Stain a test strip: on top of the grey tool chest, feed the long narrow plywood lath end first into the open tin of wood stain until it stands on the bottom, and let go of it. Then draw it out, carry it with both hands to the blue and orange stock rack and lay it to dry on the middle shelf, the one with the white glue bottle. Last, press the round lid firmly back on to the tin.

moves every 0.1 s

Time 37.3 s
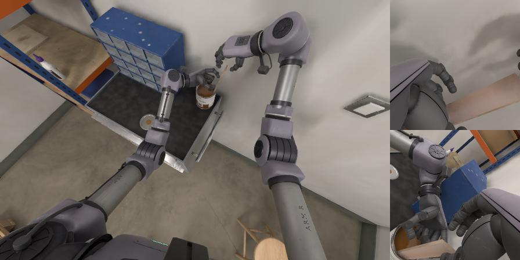C568 R528603358495596527408485536034t515522624i523571625m505571625r487571622l467572609e555601272 L523631361591518463466480408033t516486611i524420612m505456574r489460566l473463559e455630277

R501515500503497501500 L504504499507496509500
R500516502502498501500 L505504499505497507500
R500515504 L507502499503498505500
R500511504 L507501498
R499507503 L505501498
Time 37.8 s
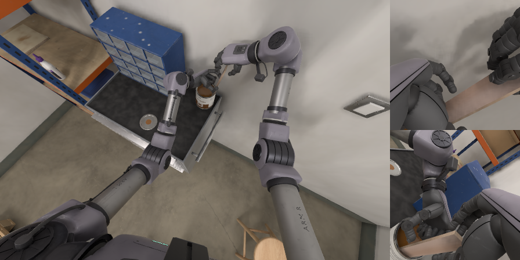C568 R528611360493595530407483532034t515522624i523571625m505571625r487571622l467572609e555605271 L527633361590531469473485405033t516486611i524420612m505456574r489460566l473463559e460631273

L502501499
R500501500
hold
hold
Rt500503500i500499500m500498500r500498500l500498500 Lt500498498i500502498
Rt500506500i500496500m500495500r500495500l501495500 Lt500495498i500505498
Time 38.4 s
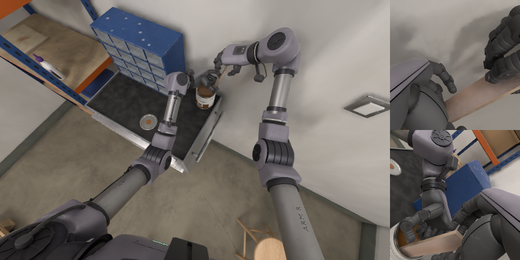C568 R528612360493595530407482532032t515524624i523571625m505570625r487570622l467571609e555605270 L527633361590531469473485405032t516485610i524422611m505456574r489460566l473463559e461631273

Rm500495500r500494500 Li500505498
Rt500505500i500496500m500495500r500494500l501495500 Lt500496499i500504499
Rt500504500i500496500m500495500r501494500l501495500 Lt500496499i500504499
Rt500504500i500496500m500495500r501494500l501495500 Lt500495500i500505500
Rt500504500i500496500m500494500r501494500l501496500 Li500505500
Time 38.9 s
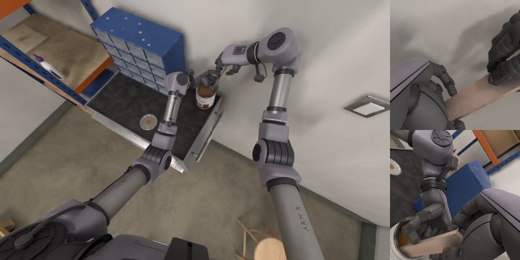C568 R528612360493595530407482532018t515530624i522565625m505563626r488562622l468564609e555605270 L527633361590531469473485405022t516479608i523428609m505456574r489460566l473463559e461631273

Rt500504500i500496500m500494500r501494500l501496500 Lt500497500i500505500
Rt500504500i500496500m500494500r501494500l501496500 Lt500498500i500505500
Rt500504500i500495500m500494500r501494500l501496500 Lt500501499i500502499
Rt500504500i500495500m500494500r500495499l501495500 Lt500495498i499506497m500500498r500500498l500499498
Rt500504500i500495500m500495500l501495500 Lt501489496i499510495m500500497r500500497l500500497
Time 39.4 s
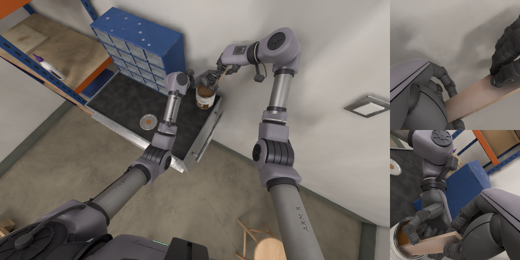C568 R528612360493595530407482532005t515536625i521558625m505554626r489552622l470557609e555605270 L527633361590531469473485405018t515477608i523433609m505456573r489460565l473462558e461631273

Rt500499500i500495500m500499499l501495500 Lt501487496i499511495m500500497
Ri500495500r500499500l501496500 Lt502487497i499513495m500500497r500500497l500500498
Rt500502499m500498499 Lm500500497r500500497l500500498
Rt501512497i500497499m500495499r500497500l501496500 Lm500500497l500500498
Rt502521493i500494496m500493497r500497500 Lt502487496m500500497r500500497l500500498
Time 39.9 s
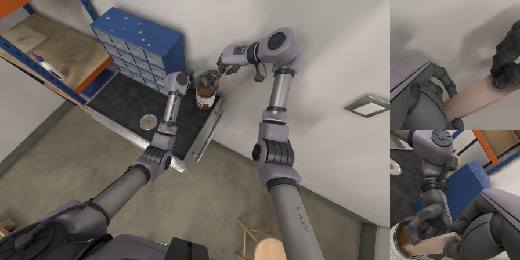C568 R528612360493595530407482532003t515535625i521553626m505553626r489550621l471552609e555605270 L527633361590531469473484405016t515476608i523433609m505456569r489460561l473463555e461631273

Rt503526490i499490495m500492496
Rt502523491m500491496 Lm500500497r500499497l500499498
Rm500490495
Ri499489495 Lm500500497r500499498l500499498
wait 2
R499498500 L499498500m500499499r500499499l500499499
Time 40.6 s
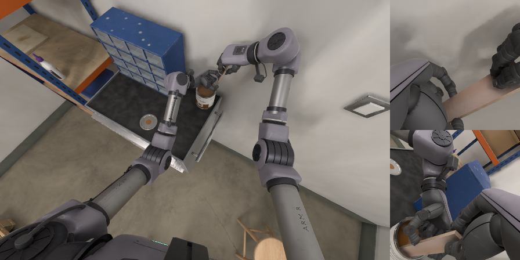C568 R528612360493595531407482532001t515538624i521554625m505554626r489548621l471549609e555605270 L527633361590531469473484405016t515475608i523433609m505456564r488459557l473461552e461631273

R497495500499501500500 L498496500500501500500
R495491500499502499500 L496492500500502499500
R494487501500503499500 L494488500500503499500
R494481500499503499500 L494482500499503500500
R495476500 L496476500499502500500
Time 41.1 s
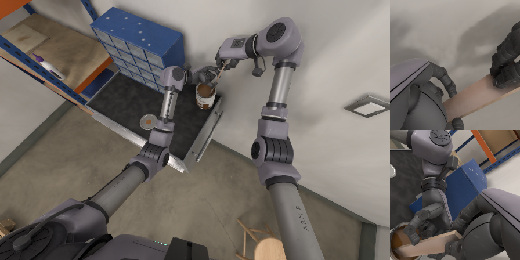C568 R526604360495595529408484536001t515538624i521554625m505554626r489548621l471549609e553602272 L524626360589530465469484406016t515475608i523433609m505455563r488458556l472460551e459629275

R497469501500501500500 L498469501500501499500
R498464500500501500500 L498464500
R499461500 L499461500
R499460500t503522491m500489494 L500460500
R498463496500500501500 L497463497501501501500
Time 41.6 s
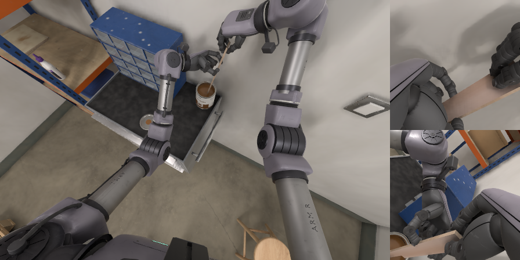C568 R524584360495595529408484537000t515538624i521554625m505553626r489548621l471549609e554590277 L524605360589529465468484407016t515475608i523433609m505455563r488458556l472460551e460624280

R494469491501500503500 L492468492501500502500
R487477482502499505500 L483476483502499505500
R481487474502499507500 L475486475503499507500
R476496467503499509500 L468493470503499509500
R472499463504498510500 L464496466504500510500
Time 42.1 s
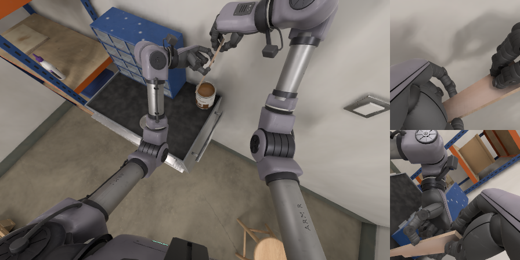C568 R515575347483592535411471534000t515538624i521554625m505553626r489548621l471549609e550595275 L511596349585542468472485405016t515475608i523433610m505455563r488458556l472460551e458626279

R471502461503498511500 L463498464504500510500
R471503462503498511500 L463500464504499510500
R472504464503499510500 L464500467504499510500
R475504468503499509500 L468500471503500509500
R482503477502499507500 L477500478502500507500
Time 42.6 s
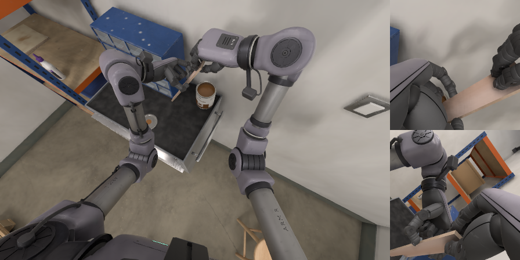C568 R500576330468586540416455530000t515538624i521554625m505553626r489548621l471549609e538613267 L493596333578557474477487404016t515475608i523433610m505455563r488458556l472460551e447633274

R489502486501499504500 L486501486501500504500
R495501494500499502500 L493501494501501502500
hold
hold
Rt504521491i499490496m500488493
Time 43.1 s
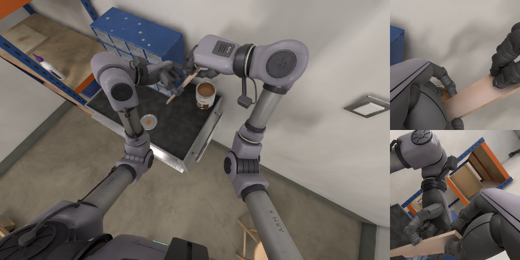C568 R497577326464584540418451529000t515538624i521554625m505553626r489548621l471549609e534616264 L489596329575560474477488404016t515475608i523433610m505455563r488458556l472460551e442634274

Lt503488496i499513494r500499500l500499500
L500500500 B499503500
B498508498
B496514497
B494520496
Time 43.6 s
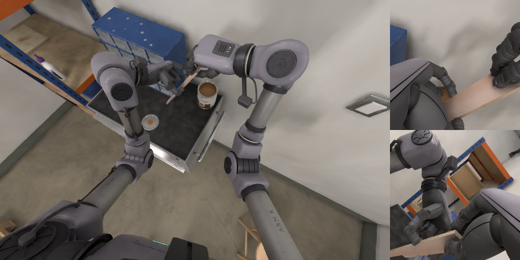C568 R497577326464584540418451528000t515538624i521554625m505553626r489548621l471549609e535616264 L489596329575560474476488404016t515475608i523433610m505455563r488457556l472460551e443634274

B492525495
B491530493
B490535492
L499500500500499500500 B488540491
B487545491
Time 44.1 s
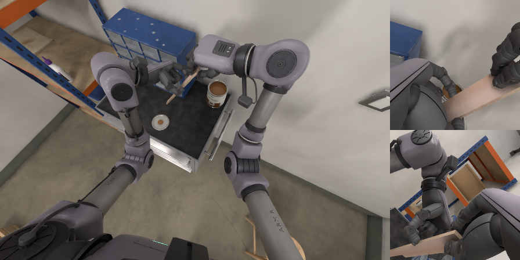C568 R497577326464584540418451528000t515538624i521554625m505553626r489548621l471549609e536616265 L489596329575560474477488403016t515475608i523433610m505455563r488457556l472460551e445635274

B486548490
B485552489
B483556487
B483559487
Rt502521492m500487493 B482562487
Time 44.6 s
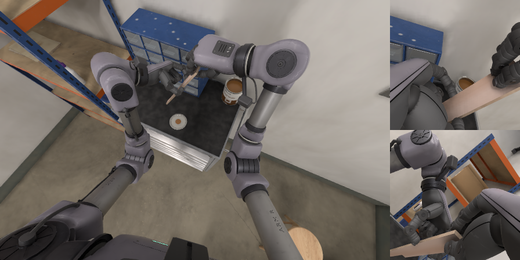C568 R497577326464584540418451528000t515538624i521554625m505553626r489548621l471549609e537616265 L489596329575560474477488403016t515475608i523433610m505455563r488457556l472460551e446634274

B481564486
B481566486
B480568485
B480570485
B480570485
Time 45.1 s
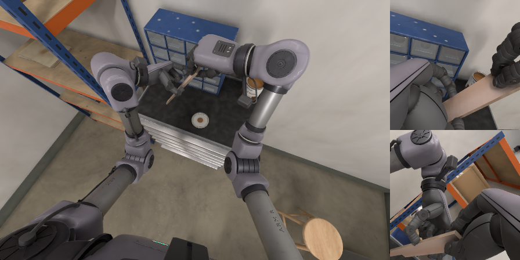C568 R497577326464584540418451529001t515538624i521554625m505553626r489548621l471549609e538616265 L489596329575561474477488403016t515475608i523433610m505455563r488457556l472460551e446634274

B480570485
B480570485
B480569485
B480567485
B480567485
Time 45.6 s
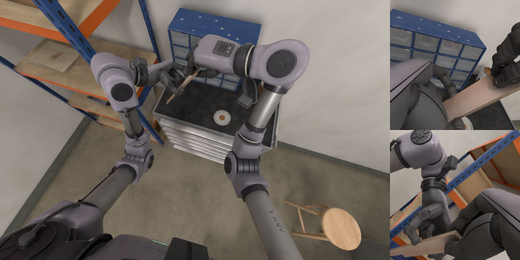C568 R497577326464584540418451529001t515538624i521554625m505553626r489548621l471549609e538616265 L489596329575560474477488403016t515475608i523433610m505455563r488457556l472460551e446635274

L500500500 B481565486
B482562487
B484558488
B484554488
B485551488
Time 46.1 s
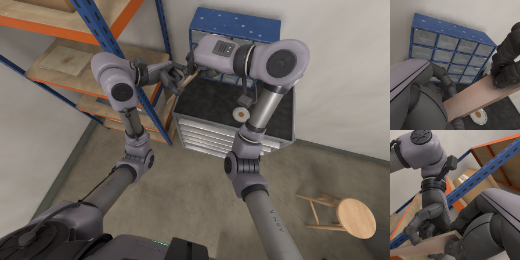C568 R497577326464584540418451529001t515538624i521554625m505553626r489548621l471549609e537616265 L489596329575560474477488403016t515475608i523433610m505455563r488457556l472460551e446635274

B486548490
B487543491
B489539492
B490533493
B491529493
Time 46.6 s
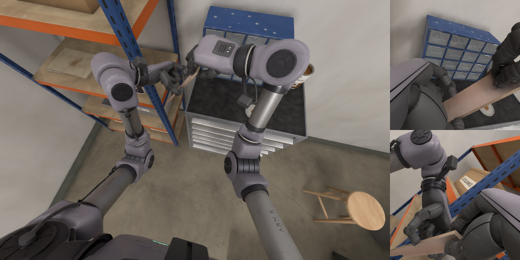C568 R497577326464584540418451529001t515538624i521554625m505553626r489548621l471549609e536616264 L489596329575560474477488403016t515475608i523433610m505455563r488457556l472460551e444635274

B493523494
B495518496
B497512498
B498507499
B499503499
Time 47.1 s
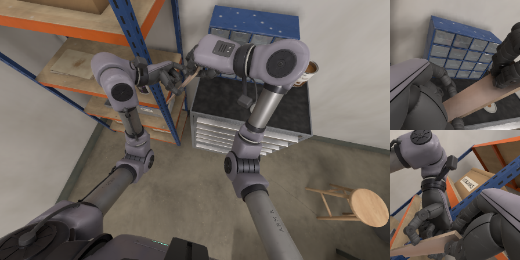C568 R497577326464584540418451529001t515538624i521554625m505553626r489548621l471549609e534616264 L489596329575560474477488403016t515475608i523433610m505455563r488457556l472460551e443635274

B499505499
B498511498
B497519497
Li499514493 B496526495
B495532494
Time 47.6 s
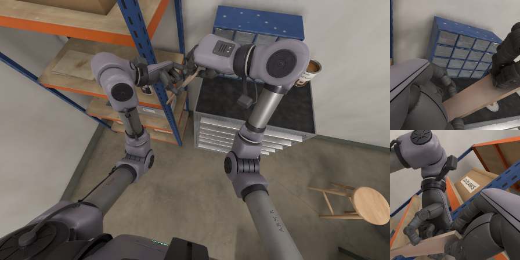C568 R497577326464584540418451528001t515538624i521554625m505553626r489548621l471549609e536616264 L489596329576560474477488403016t515476608i523433609m505455563r488457556l472460551e444635273

B494537493
Rt503521492i499491497m500486492 B494542493
B493548491
B492552490
B492556489
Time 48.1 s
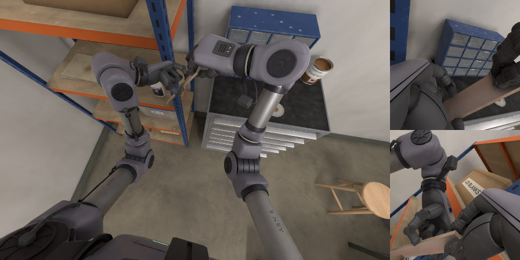C568 R497577326464584540418451528001t515538624i521554625m505553625r489548621l471549609e537616264 L489596329575560474477488403016t515476608i523433609m505455563r488457556l472460551e446635273

B491561489
B490564488
R499500500 B490567488
B490569487
B490569487
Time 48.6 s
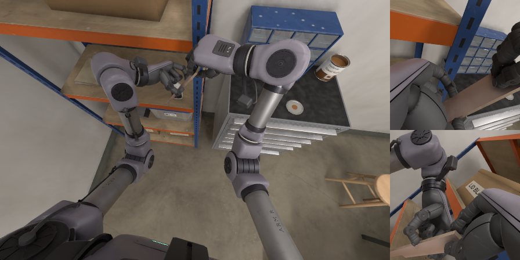C568 R497577326464584540418451528001t515538624i521554625m505553625r489548621l471549609e538616264 L489596329576560474477488403016t515476608i523433609m505455563r488457556l472460551e446635273

B490572487
B490570488
B490571487
B490571486
B490569487
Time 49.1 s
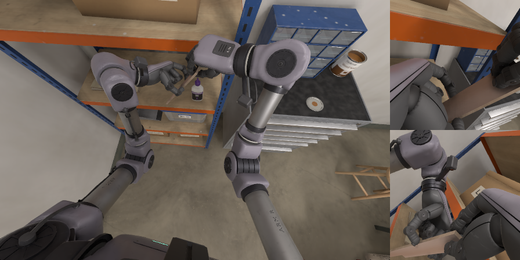C568 R497577326464584540418451529001t515538624i521554625m505553625r489548621l471549609e538616264 L489596329575561474477488403016t515476608i523433609m505455563r488457556l472460551e446635273

B490566488
B490564488
B491562489
B491558489
B492554490
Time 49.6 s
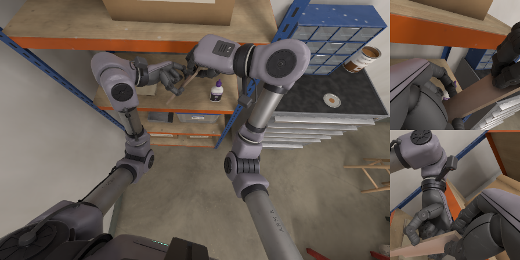C568 R497577326464584540418451528001t515538624i521554625m505553625r489548621l471549609e537616264 L489596329575561474477488403016t515476608i523433609m505455563r488457556l472460551e446635273

B493547491
B494542492
B494536493
B495531494
B496526495
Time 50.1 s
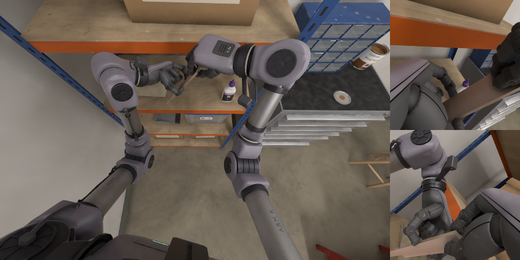C568 R497577326464584540418451529001t515538624i521554625m505553625r489548621l471549609e535616264 L489596329575560474477488403016t515476608i523433609m505455563r488457556l472460551e444635273

B497520497
B498513498
B499506499
hold
hold
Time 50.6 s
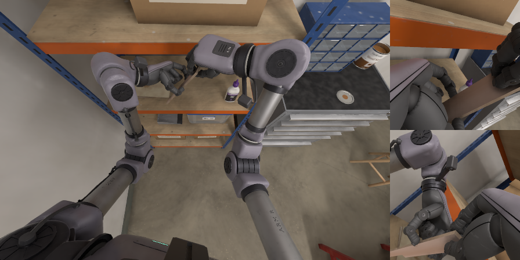C568 R497577326464584540418451529001t515538624i521554625m505553625r489548621l471549609e534616264 L489596329575560474477488403016t515476608i523433609m505455563r488457556l472460551e443635274

hold
hold
hold
R500504500e500504500 L500504500e500504500
R500511500e500511500 L500511500e500511500
R500518500e500518500 L500518500e500518500
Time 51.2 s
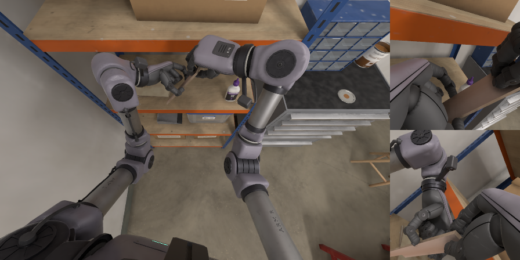C568 R497577326464584540418451529001t515538624i521554625m505553625r489548621l471549609e534615264 L489597329575560474477488403016t515476608i523433609m505455563r488457556l472460551e443634273

R500522500e500522499 L500523500e500522499
R500527500e499525497 L500527500e499524496
R500525500e499523498 L500524500e499523497
R500521500e500521500 L500521500e500521499
R500518500e500519501 L500519500e500520501
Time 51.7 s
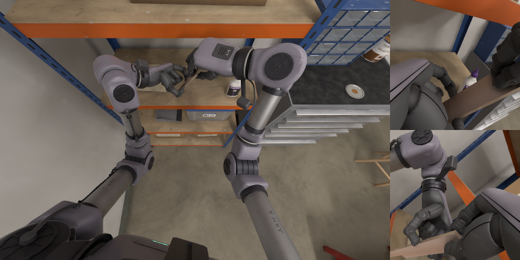C568 R497579326464584540418451529001t515538624i521554625m505553626r489548621l471549609e534616263 L489598329575560474477488403016t515476608i523433609m505455563r488457556l472460551e443634272

R500519500t503520492i499491496m500485491e500519501 L500519500e500520501
R500521500e500521500 L500521500e500521500
R500521500e500521500 L500521500e500521500
R500521500e500521500 L500521500e500521500
R500520500e500520501 L500520500e500520501
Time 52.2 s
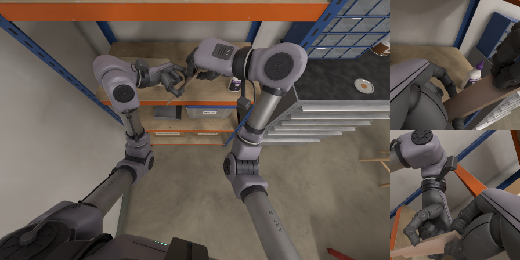C568 R497579326464584540418451529000t515538624i521554625m505553625r489548621l471549609e534616263 L489598329575560474477488403016t515476608i523433609m505455563r488457556l472460551e443634272

R500517500e501519502 L500518500e500519502
R500513500e501515503 L500513500e500516505
R500506500 L500506500
hold
L500500500
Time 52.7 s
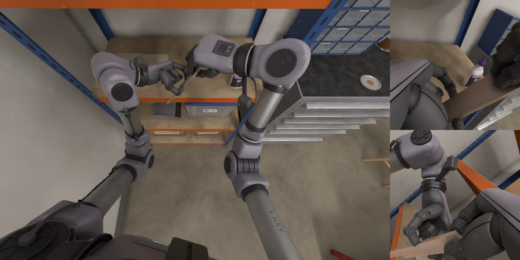C568 R497577326464584540418451528000t515538624i521554625m505553625r489548621l471549609e534616264 L489596329575560474477488403016t515476608i523433609m505455563r488457556l472460551e443635274

hold
hold
R504504505501500502500 L502503506501500502500
R508508512502500504500 L505506513502499504500
R515514522503499507500 L510510524503499507500
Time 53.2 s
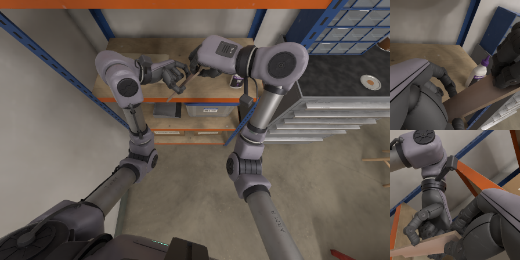C568 R499579330460582542420447527001t515538624i521554625m505553625r489548621l471549609e536617263 L491598333573564476478489403016t515476608i523433609m505455563r488457556l472460551e447634274

R520520531504498510500 L513514533505499510500
R524524537505498512500 L516517539506498512500
R525527540506499513500 L517518543506497513500
R525527539506500513500 L517518542506498513500
R523528538506501513500 L516518541507499513500
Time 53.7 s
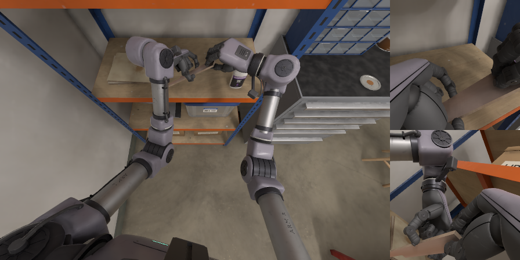C568 R511591348443568547432430519000t515538624i521554625m505553625r489548621l471549609e549621261 L498607353559579483482493402017t515476608i523433609m505455563r488457556l472460551e463625278

R518529533507503513500 L513520538507501514500
R513530526507506512500 L510520533507505513500
R507531517506509511500 L505521526507508512500
R502531512505512512500 L502521522507510512500
R500532510505513512500 L502522521507512512500
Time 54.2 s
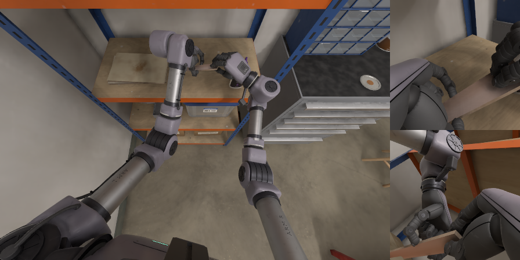C568 R517606362436547561453414517000t515538624i521554625m505553625r489548621l471549609e548626257 L502619370537592488471499404017t515476608i523433609m505455563r488457556l472460551e468616284

R500530510506513511500 L502521520506512511500
R499530510506512511500 L502521520506511511500
R499529509504511510500 L502520518506510510500
R499525507503509507500 L502518514504508507500
R498519505502506504500 L501516510502506504500
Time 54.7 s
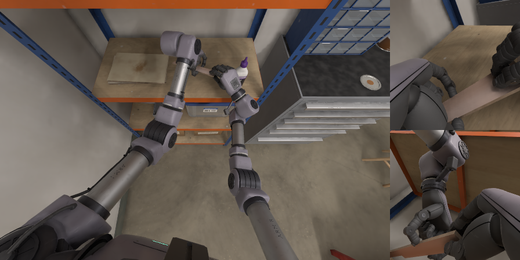C568 R518622367444529578474405517000t515538624i521554625m505553625r489548621l471549609e540631251 L503631380516598491451500413016t515476608i523433609m505455563r488457556l472460551e468609289

R498512504500503501500 L500512506
R499509502499501499500 L500511502500500499500
R499506501 L500508500
R499504500499500499500 L499505500500500499500
Lt504488497i499514493
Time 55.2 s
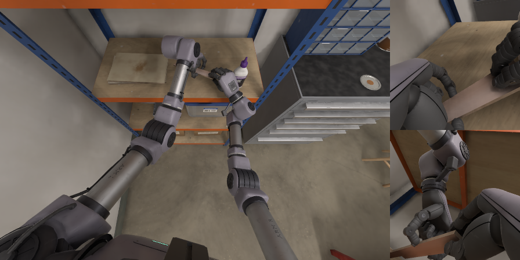C568 R517626368446530578474405518000t515538624i521553625m505553625r489548621l471549609e539631251 L503635381516598491450500413016t515476608i523433609m505455563r488457556l472460551e467609289

hold
hold
Rt502516495i500494498m500489494
R500500500t501505498i500498499m500496498
Rt500499500i500501500m500501500
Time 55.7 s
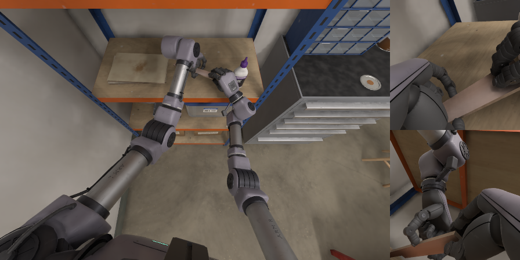C568 R517626368446531578473405518001t515537625i521554625m505553625r489548621l471549609e539631251 L502635381516598491450500414017t516476609i523434609m505455563r488457556l472460551e467610289

Rr500501500l500501500
Ri500501500m500501500r500502500l500502500
Rt500500499i500501500
Rt500498500i500503500m500503500r500504500l499504500
Rt500494499i501507500m500509499r499508500l498509501
Rt501490499i501510500m500511499r499516501l497512500
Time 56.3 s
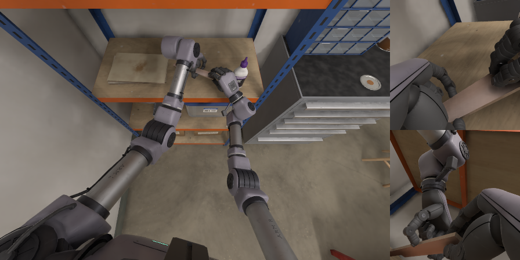C568 R517626368446531578473405519010t515533624i521558625m505558625r489553621l470554610e539631251 L503636381516598491450500414017t517477609i523434609m505455563r488457556l472460551e467610289

Rt500490500i501512501m500512500r499512500l497513500
Rt500494501r499509500
Rr499507500l498508500
Ri500501500m500501500 Lt501486496i499513494
Rr500503500
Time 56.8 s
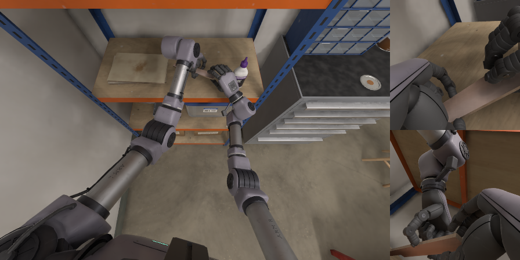C568 R517626368446530578474405519031t515524625i522569626m505569625r487569622l467569610e539631251 L503636381516598491450500413017t517477609i523434609m505455563r488457556l472460551e467610289

hold
hold
hold
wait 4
R502499498
R504498495
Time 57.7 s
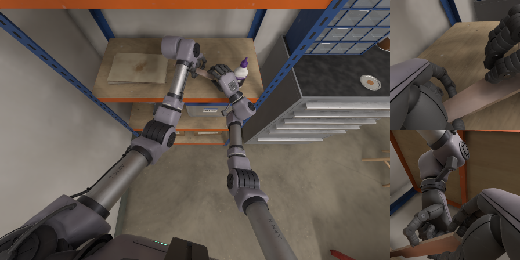C568 R517626368446530578473405519030t515524625i522569626m505569625r487570622l467570610e539631251 L502636381516598491450500413017t515476609i523434609m505455563r488457556l472460551e467610289

R506497492
R507496489
R508494488
R508492489 L501501500
R507488491 L501504500502500502500
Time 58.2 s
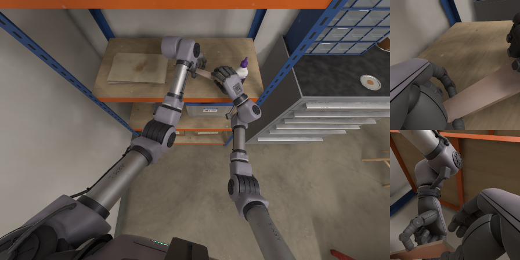C568 R521623362446531578473405519030t515524625i522569626m505569625r487570622l467570610e540635246 L503636381516598491450500413017t515476609i523434609m505455563r488457556l472460551e467610289

R506486493 L502508499504500505500
R505488494 L503515497507500509500
R503492495 L504520497510500512500
L504520496510500512500
R500499500 L503516497509500511500
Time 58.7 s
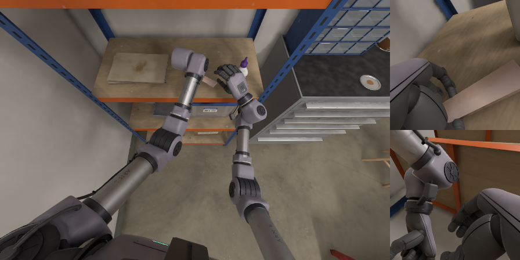C568 R523618359446531578473405519030t515524625i522569626m505569625r487570622l467570610e541637244 L503644380500600504450504414017t515476609i523434609m505455563r488457556l472460551e472615282

L502512499506500507500t503486495i499512495
L501510499503500504500
L500507500
L500505500
hold
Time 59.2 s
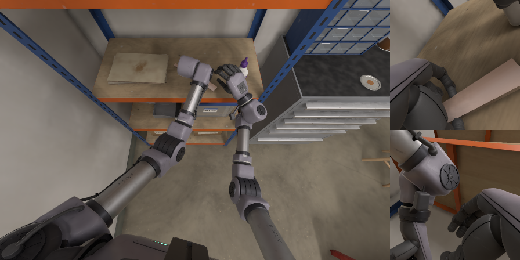C568 R523618359446530578473405518030t515524625i522569626m505569625r487570622l467570610e541637244 L504648380493599510449505414017t516476608i523434609m505455563r488457556l472460551e474617279

hold
Lt502490498i499510496
Lt501497500i500504499
Lt500501500i500501500
Li500500499
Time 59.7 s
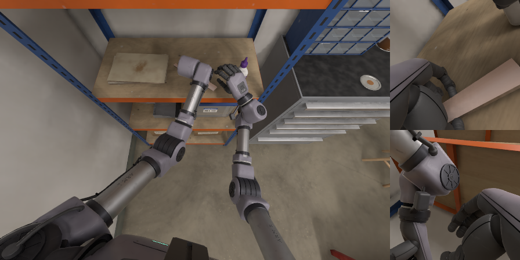C568 R523618359446530578474405518030t515524625i522569626m505569625r487570622l467570610e541637244 L504648380493599510449505414017t515476608i523432610m505455563r488457556l472460551e474617279

Lt500502500i500500499
Li500499499
Lt500504501i500498500
Lt501508501i501492500m500501503r500501503l500501502
Lt500513504i501489501m500500506r500502506l501502505
Lt501513505i501492502m500500506r500503507l501502506
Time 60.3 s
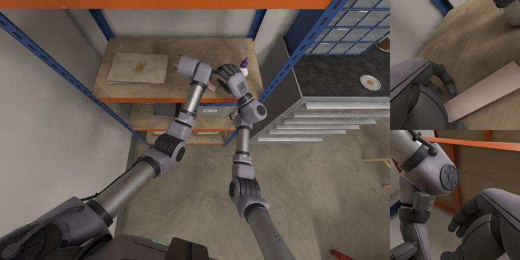C568 R523618359446530578473405518030t515524625i522569626m505569625r487570622l467570610e541637244 L504648380493599511449505414027t516482608i524424610m505456566r488458559l472461553e474617279

Lt500510504i500497502m500500506r500502506l500502505
Lt500509503m500501505r500501504l500501504
Lt500508503i500501500m500501504r500500503
hold
Lt500507503
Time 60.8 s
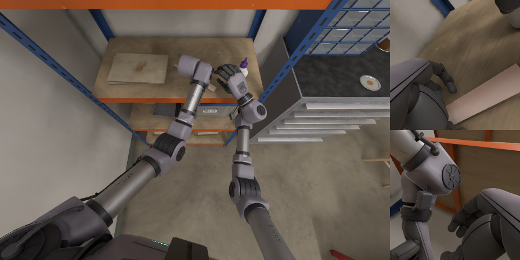C568 R523618360446530578473405518030t515524625i522569626m505569625r487570622l467570610e541637244 L504647381493599511449505414034t516488611i524421611m505456573r489460565l473463559e475616279

Lm500500501
hold
R500497498 L498505496
R500493498 L498502496
R500487499 L497495497t499505502
R500482500 L496485499
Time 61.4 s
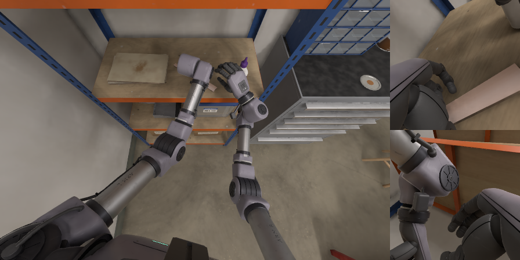C568 R523615359446531578474405519030t515524625i522569626m505569625r487570622l467570610e541636244 L503646380492599510449505414038t515492613i524422611m505457574r489460566l473463559e475616279

R500480500 L494472502t500497499
R500479500 L492466503t500493497
R500485500 L493471503t500493496
R500490500 L495481501
L498490500
